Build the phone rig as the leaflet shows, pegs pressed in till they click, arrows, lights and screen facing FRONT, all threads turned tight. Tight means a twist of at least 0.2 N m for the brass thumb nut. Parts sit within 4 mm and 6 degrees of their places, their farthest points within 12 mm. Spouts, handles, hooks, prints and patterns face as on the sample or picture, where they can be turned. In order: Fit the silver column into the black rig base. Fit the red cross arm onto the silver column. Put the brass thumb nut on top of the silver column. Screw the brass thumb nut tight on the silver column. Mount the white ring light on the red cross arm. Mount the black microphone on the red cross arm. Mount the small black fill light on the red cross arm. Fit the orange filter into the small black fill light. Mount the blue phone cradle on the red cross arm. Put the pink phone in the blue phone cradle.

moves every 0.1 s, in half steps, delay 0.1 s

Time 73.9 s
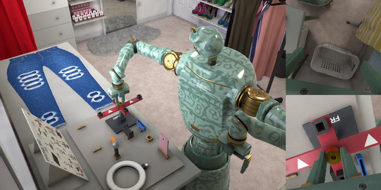C538 R461746545500600501596500527027e482685613 L583716415500600500566500425110e651678398

R502500496498610500500
R502500496498612500500
R500500496498612502500
R500500496498612502500
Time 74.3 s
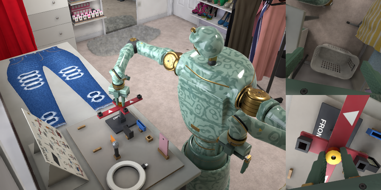C538 R461746545500600501585501447027e482685613 L583716415500600500566500425110e651678398

R500500498500610502500
R500500498500610500500
R500500500500464500500
hold
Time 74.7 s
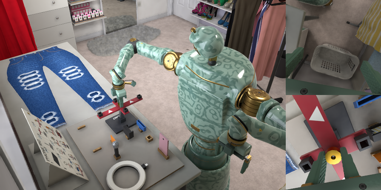C538 R461746544500600501531501405028e482685613 L583716415500600500566500425110e651678398

hold
hold
hold
R502498500500526500505
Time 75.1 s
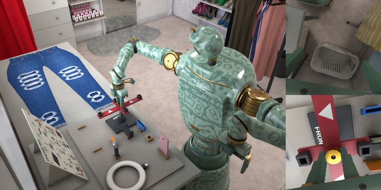C538 R461746544499600501562501421027e482685613 L583716415500600500566500425110e651678398

R502498500500548500500
R502498500500538500500
hold
R500498500500506500500
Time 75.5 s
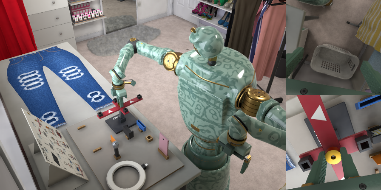C538 R461746544499600501543501410027e482685613 L583716415500600500566500425110e651678398

hold
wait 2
R502498500500504500516
hold
hold
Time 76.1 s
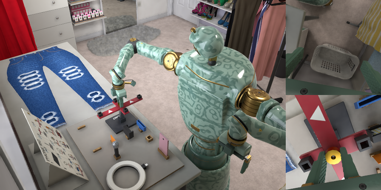C538 R461746544500600501542501409041e482685613 L583716415500600500566500425110e651678398

R500500502
hold
hold
hold
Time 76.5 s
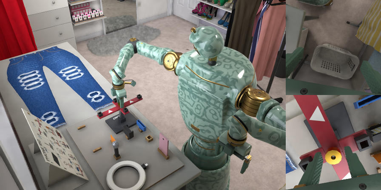C538 R461746545500600501541501409043e482685613 L583716415500600500566500425110e651678398

hold
R500466500
R502434496
R509426476502498496500
R518440451504498492500
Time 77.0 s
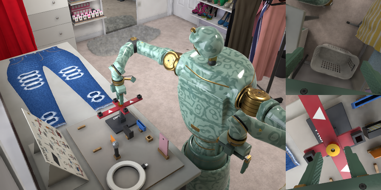C538 R462735543501600501541501409043e480687611 L583716415500600500566500425110e651678398

R521466421504496488500
R528488401507492486503e437534385
R532496393509492486500e443502384
R534498395509494486500e452486386
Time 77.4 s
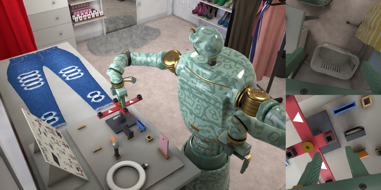C538 R467731523510599506544501410046e468696589 L583716415500600500566500425110e651678398

R536506395507494484500e462480388
R534516395507494484500e474484391
R534524397507496484500
R534532401507496484500
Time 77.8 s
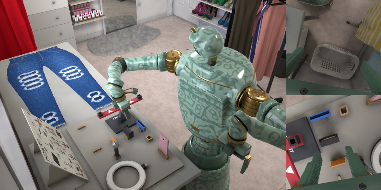C538 R474734501521597513548501412046e462693565 L583716415500600499566500425110e651678398

R532544405507494484500
R530554407507494484503
R530560411507494484500e526546399
R529562415507496484500e536548401
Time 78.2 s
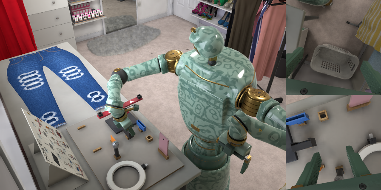C538 R480744481532593521552501415049e465700542 L583716415500600500566500425110e651678398

R529566415507496486500e546544400
R529564415507496486500e558536396
R529564417507494486500
R529564423507496486500
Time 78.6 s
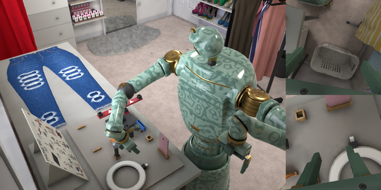C538 R486758463541587528555501416049e477707519 L583716415500600499566500425110e651678398

R530560449504498490500
R527554481502498496500
R518536497
R508514500498500500500
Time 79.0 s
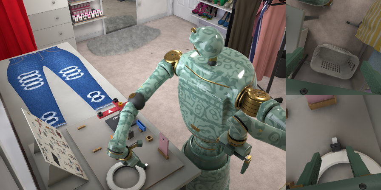C538 R491768457544584531556501417049e488710507 L583716415500600500566500425110e651678398

hold
hold
R500500500
hold
R504506502
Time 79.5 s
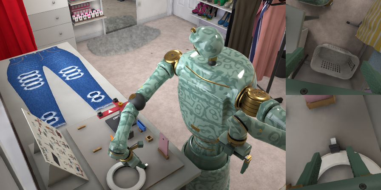C538 R491769457544584531556500417049e488711508 L583716415500600500566500425110e651678398

R510522504
R518534509
R522540513
R522536513
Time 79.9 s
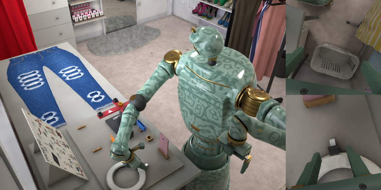C538 R494775458544584531556500417049e489715510 L583716415500600500566500425110e651678398

R518528511
R510516506
R504508504
hold
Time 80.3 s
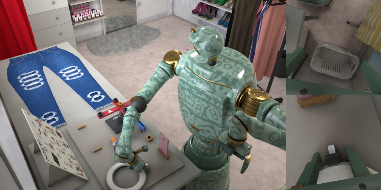C538 R497780460544584531556500417049e489718511 L583716415500600500566500425110e651678398

hold
R500498500500502500460
R500498500500502500460
R500498500500500500460
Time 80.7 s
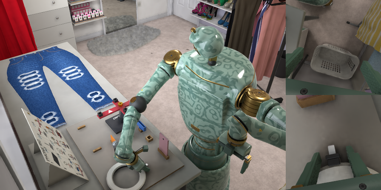C538 R497780460545584530556500417031e489718512 L583716415500600500566500425110e651678398

R500500500500500500490
R502500500500500500490
R502500502500500500490
hold
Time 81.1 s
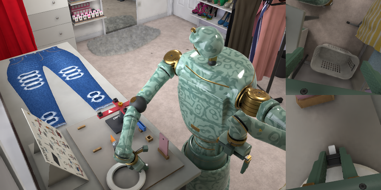C538 R497780460545584530556500417025e489718512 L583716415500600500566500425110e651678398

hold
hold
R500500500
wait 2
R502468502498498502500
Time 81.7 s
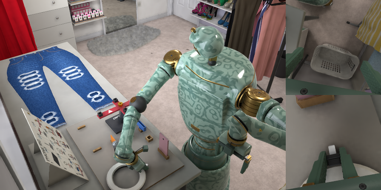C538 R497780460545584530556500417025e489718511 L583716415500600500566500425110e651678398

R502438504498494504500
R506424510494486508500
R513428517489478514500
R517436519485474515500
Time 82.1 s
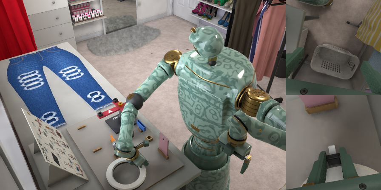C538 R498768461539587530561500421025e481713517 L583716415500600500566500425110e651678398

R517444521485472515500e473482525
R517446521483470515500
R517446519483470515500
R519446517481470515500
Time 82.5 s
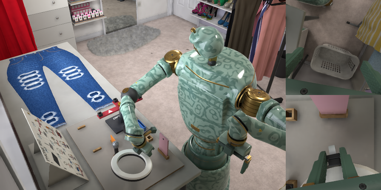C538 R501756465522594526577500436025e476709522 L583716415500600500566500425110e651678398

R519448515481472513500
R515456515486478509500
R512466510488482508500
R506480506
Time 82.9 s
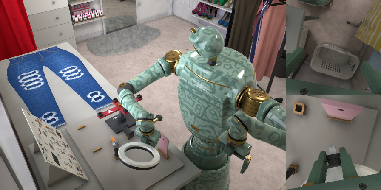C538 R505747468510598518587500451025e472704524 L583716415500600500566500425110e651678398

hold
hold
hold
hold
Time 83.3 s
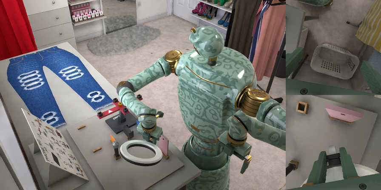C538 R505745469508598516588500453025e472703525 L583716415500600500566500425110e651678398

R502492500498498502500 L502494502
R502484500e496462504 L502486502e502488502
R502474500e496436506 L502476502e502476504
R500464502e500428508 L502466502e502466504
